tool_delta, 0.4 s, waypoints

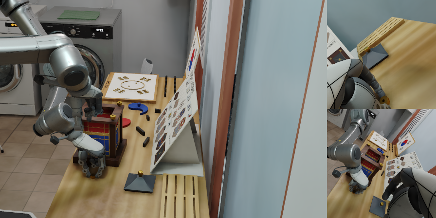R -196 541 1066, 0 100 0, 26 0 97, 26, tips 15 21 122, 17 80 123, 7 47 80, -11 43 71. L -210 825 1253, 0 100 0, -100 0 9, 5, tips 16 -36 135, 17 -67 136, 7 -47 80, -11 -43 71. Base. Camera 842, 2 41 91, 100 -4 0

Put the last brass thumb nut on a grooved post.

R500500500500500500501t500500500i500500500m500500500r500500500 L500500463500500508495t504460479i508539479m500500495r500500495 B500500500
